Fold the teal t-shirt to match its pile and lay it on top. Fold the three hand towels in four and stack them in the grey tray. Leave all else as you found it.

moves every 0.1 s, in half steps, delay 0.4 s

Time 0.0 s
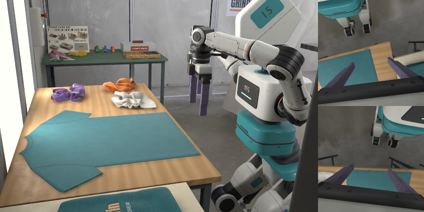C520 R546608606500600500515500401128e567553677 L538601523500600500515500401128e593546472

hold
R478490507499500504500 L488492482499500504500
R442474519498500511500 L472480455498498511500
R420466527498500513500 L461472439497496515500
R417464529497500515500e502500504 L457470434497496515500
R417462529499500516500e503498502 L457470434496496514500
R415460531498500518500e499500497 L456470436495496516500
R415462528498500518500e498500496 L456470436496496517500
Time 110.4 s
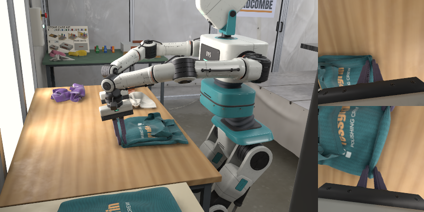C520 R457651595515599504405515474012e488569654 L465650545515599505405515474009e523563516

R505506503
hold
L503506499
hold
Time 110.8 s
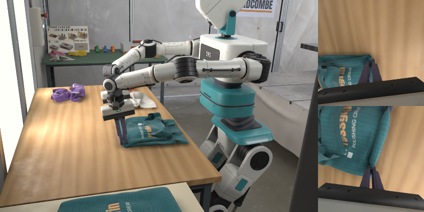C520 R458651595515599503404515474008e488569655 L466650545514599505405515474008e523562515

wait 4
R503490502502500501500 L506490499497500501500
R503470502501500506500 L507470500495502504500
R503446502499500509500 L509446501496502507500
R505426503499500509500 L512428503496500509500
R509420504499500509500 L516420505498500511500
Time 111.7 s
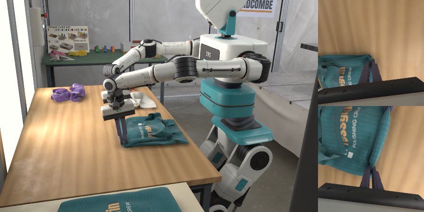C520 R458650596515599503404515475008e488568655 L467650545514599505405515474008e523562515

R512420503496500509500 L518422505499500509500
R515422503496500509500 L519422503497500508500
R517424504499500509500 L521422504497500508500
R519424503500500507500 L522424507497500508500
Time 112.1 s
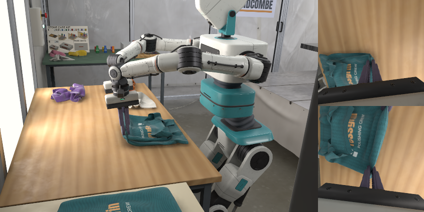C520 R460635596507600503404508474008e488559661 L469635546507600501403507475008e528550508

R521424504498500506500 L523426505498498506500
R523424505497500508500 L524424506498500506500
R521424504498500506500e515456514 L524424506498500506500
R521424504499500504500 L523424505498500506500
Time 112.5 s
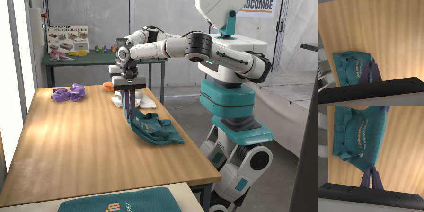C520 R463618597500600501403500474008e490550667 L474618547500600499403500475008e534538504

R518424505499500504500 L521424504498500506500
R518424505498500506500 L523424505497500505500
R518424505498502506500 L522422507498502506500
R521424504499502504500 L520422506498502506500
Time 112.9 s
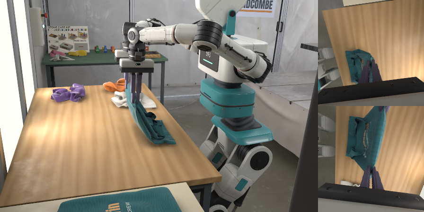C520 R468601598495600499403495474007e493541670 L479601548495600498403494475008e541529502

R519422503499502504500 L521424504498502506500e529464507
R519422503499504504500 L523424505498502506500
R518424505e522458495 L523422505499504504500
R519424503501504503500e532446495 L521422504498504503500
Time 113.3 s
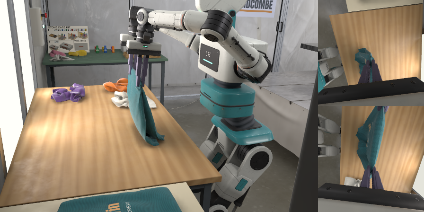C520 R472584599491600498404490475007e497533671 L484584549490599497404489476008e547522502

R519426503e536446492 L520428506498504503500
R517440504499502502500e532456495 L517440506
R509458504499502502500e527466499 L512458503499502502500
R504478501e516480498 L506478502
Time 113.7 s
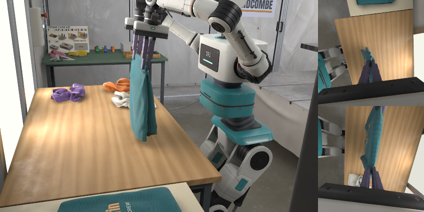C520 R476567600488599498403488478007e502523671 L489567550486599496404485478008e553515503

hold
R500500500
hold
hold
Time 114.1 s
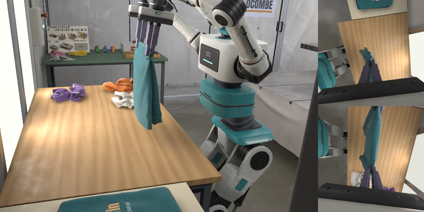C520 R479557600487599498403487479007e507517670 L491557551484599496403484480008e555512505

hold
hold
hold
hold
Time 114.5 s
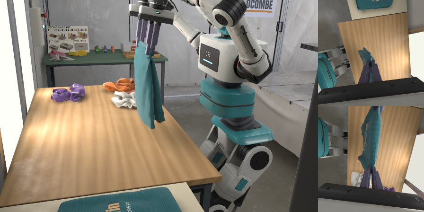C520 R479557600487599498403487479007e508516670 L492557551484599496403484480008e555511505

hold
hold
hold
hold
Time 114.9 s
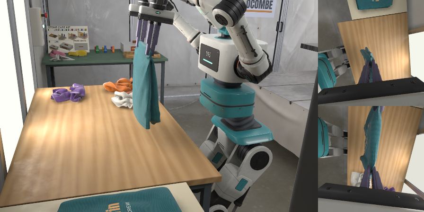C520 R479557600487599498403487479007e508516670 L492557551484599496403484480008e555511505

L500500500501500503500
hold
hold
L500498500
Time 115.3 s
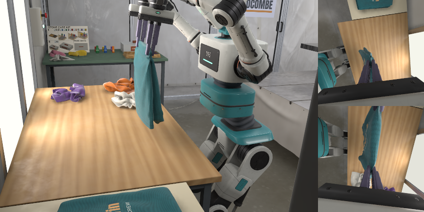C520 R479557600487599498403487479007e508516670 L492557551484599496403484480008e555511505

hold
hold
hold
hold
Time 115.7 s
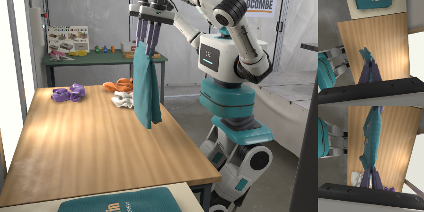C520 R479557600487599498403487479007e508516670 L492557551483599496404483480008e556511505

hold
hold
hold
hold
hold
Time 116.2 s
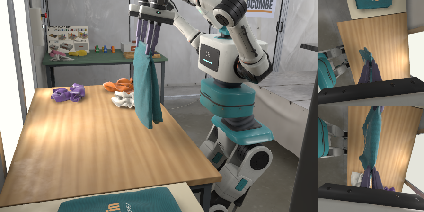C520 R479557600487599498403487479007e508516670 L492557551483599496404483480008e556511505

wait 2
R508500495501506498500 L494500494499506502500
R515500491501514496500 L490500486498512503500
R525500483500520493500 L485502479498518506500
R532502480501524491500 L480504475500524507500
